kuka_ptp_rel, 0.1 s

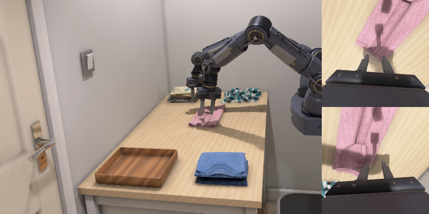R joints -25 69 -34 50 12 65 -112, 656 -85 77, 8 0 -100, 88 47 7, 37. L joints -5 49 10 84 -39 50 -26, 569 119 73, 14 0 -99, -87 -48 -12, 38. Torso joints 481. Base. Camera 257 1844 634, 29 -91 -28, -96 -28 -8

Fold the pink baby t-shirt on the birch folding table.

R: PTP_REL {A1 -0.26, A2 0.05, A3 0.75, A4 -0.06, A5 -0.70, A6 -0.21, A7 -2.26}
L: PTP_REL {A1 -1.00, A2 -0.71, A3 -1.33, A4 1.66, A5 -0.38, A6 -2.20, A7 4.22}
